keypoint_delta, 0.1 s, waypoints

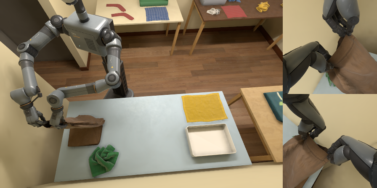R -654 884 261, 10 99 -4, 25 -7 -97, 0, tips 16 46 120, 24 54 124, 6 54 124, -13 50 121. L -539 904 251, 11 99 -4, 36 0 93, 1, tips 15 -35 124, 24 -51 125, 6 -54 127, -13 -48 121. Base. Camera 1329, 0 88 47, 100 0 0

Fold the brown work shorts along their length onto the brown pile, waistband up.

R499496495502499504502500504t505522489i498483492m500494497r500501500 L500495496497500499500501507t507464483i498522489m500514493r500500500 B500500500
